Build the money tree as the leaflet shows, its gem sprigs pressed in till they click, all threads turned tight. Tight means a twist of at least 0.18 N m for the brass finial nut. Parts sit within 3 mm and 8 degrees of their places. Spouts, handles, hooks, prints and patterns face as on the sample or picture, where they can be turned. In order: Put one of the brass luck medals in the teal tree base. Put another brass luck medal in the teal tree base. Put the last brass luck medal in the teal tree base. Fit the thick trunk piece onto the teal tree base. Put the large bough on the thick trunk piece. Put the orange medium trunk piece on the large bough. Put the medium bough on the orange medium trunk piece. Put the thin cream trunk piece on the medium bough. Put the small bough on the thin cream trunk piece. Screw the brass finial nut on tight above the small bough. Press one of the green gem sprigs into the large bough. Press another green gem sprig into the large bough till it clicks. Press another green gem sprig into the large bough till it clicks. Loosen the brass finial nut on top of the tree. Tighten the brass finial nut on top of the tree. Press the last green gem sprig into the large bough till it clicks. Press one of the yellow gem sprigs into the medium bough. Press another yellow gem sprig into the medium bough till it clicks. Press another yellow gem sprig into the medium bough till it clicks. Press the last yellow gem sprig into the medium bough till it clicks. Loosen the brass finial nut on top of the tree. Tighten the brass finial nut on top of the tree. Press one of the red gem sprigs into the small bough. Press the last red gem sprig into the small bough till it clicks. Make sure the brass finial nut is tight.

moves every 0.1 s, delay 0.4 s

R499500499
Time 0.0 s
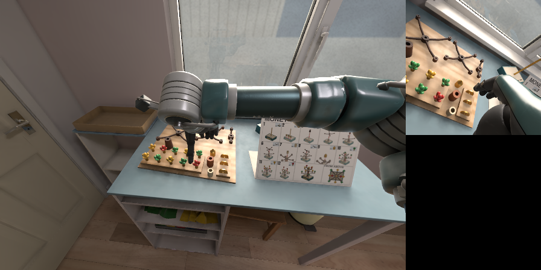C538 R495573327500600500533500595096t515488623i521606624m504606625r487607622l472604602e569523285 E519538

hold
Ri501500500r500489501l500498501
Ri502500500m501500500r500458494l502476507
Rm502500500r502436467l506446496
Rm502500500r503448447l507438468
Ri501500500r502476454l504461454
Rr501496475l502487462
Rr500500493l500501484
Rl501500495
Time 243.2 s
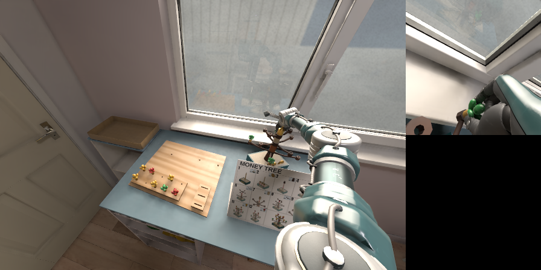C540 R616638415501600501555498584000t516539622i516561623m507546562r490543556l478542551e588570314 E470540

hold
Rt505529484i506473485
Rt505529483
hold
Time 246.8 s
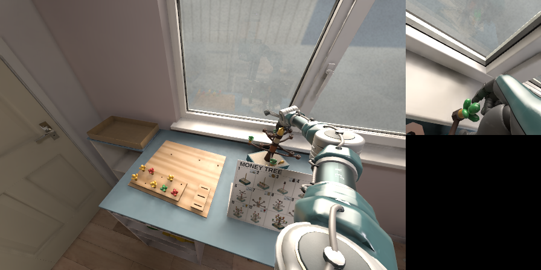C540 R615636414501600500554500584029t515516624i515578625m506544574r490541566l479539559e588569311 E470540

hold
hold
hold
hold
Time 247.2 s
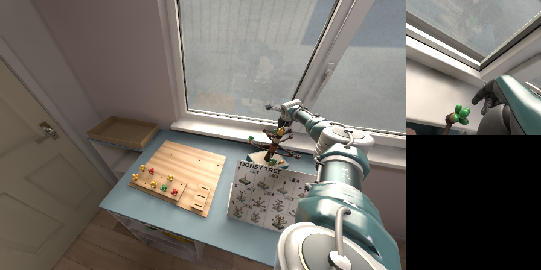C540 R615628414501600500554500584029t515516624i515578625m506544574r490541566l479539559e590566310 E470540

R496501499500495500500
R493503500500490500500
R493507501499488500500
R494510500499489500500
R496510499500493500500
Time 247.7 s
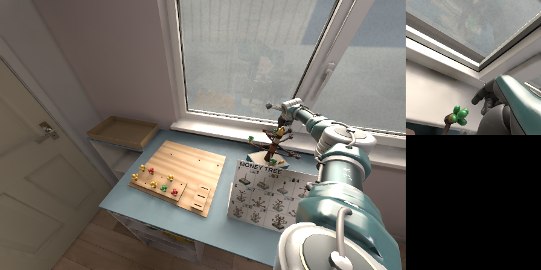C540 R615627414501600500553500585029t515516624i515578625m506544574r490541566l479539559e590566310 E470540

R498508497
R499504496
hold
hold
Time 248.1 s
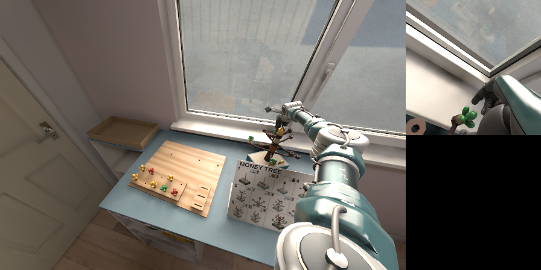C540 R612630415501600499540501592029t515516624i515578625m506544574r490541566l479539559e589568312 E470540

R498500497t500502500i500497500
R498501497t500504500i500495500
Rt500504500
Rt500504500i500495500
Rt500504500i500495500
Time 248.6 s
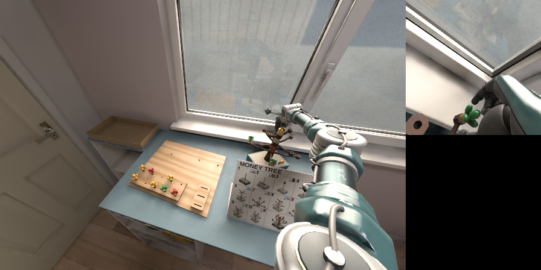C540 R612633415502600499538500592029t515516624i515578625m506544574r490541566l479539559e588569312 E470540

Ri500495500
Rt500503500i500495500
Rt500504500i500495500
Ri500495500
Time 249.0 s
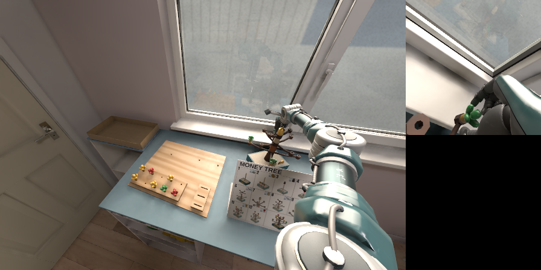C540 R612633415501600499538500592023t515520624i515573625m506543574r490541566l479539559e588569312 E470540

Rt500504500i500495500
Rt500504500i500499500
Ri500496499
Rt500507498i501491497m500500498r500500498l500500498
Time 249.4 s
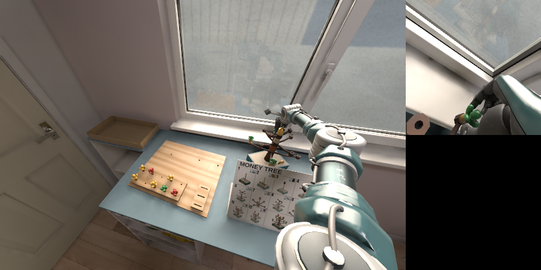C540 R612633415501600499538500592015t515525624i515567625m506543574r490541566l479539559e588569312 E470540

R499498496t501511497i502486496m500500497r500500497
Rm500500497l501500497
Rt501513497i502487497m500500497r500500497
Rm500500497r500500497l501501498
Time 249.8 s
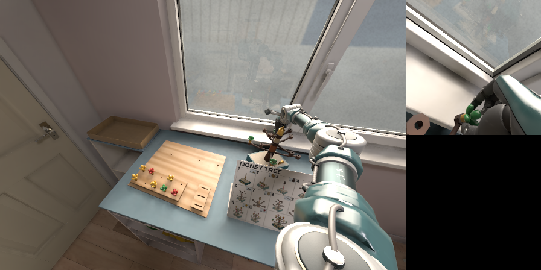C540 R612633415501600499538500592013t515526625i515566626m506544574r490541566l479539559e588569312 E470540

Ri502487496m500500497l500500498
R498500497t502524492i504476491m500500497r500500497l500500498
R498503496t504537483i507464481m500500497l500500498
R498505496t505542479i508460477m500500497r500501497l500501498
